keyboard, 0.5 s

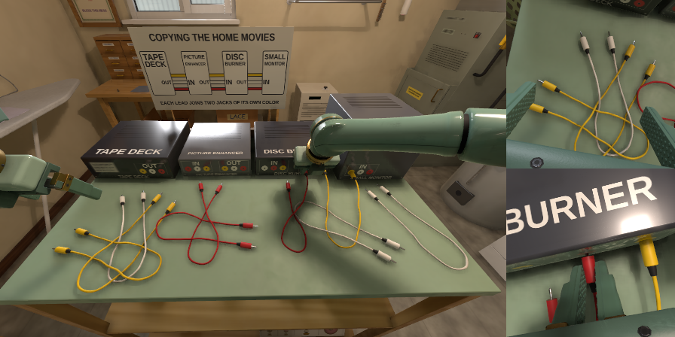R 168 406 454, 1 89 45, 100 -1 1, 12. L -366 281 248, 1 90 44, 100 -1 -1, 110. Base. Head 0 41. Camera 453, 0 66 75, 100 0 0

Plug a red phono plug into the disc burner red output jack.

R> w3 x12
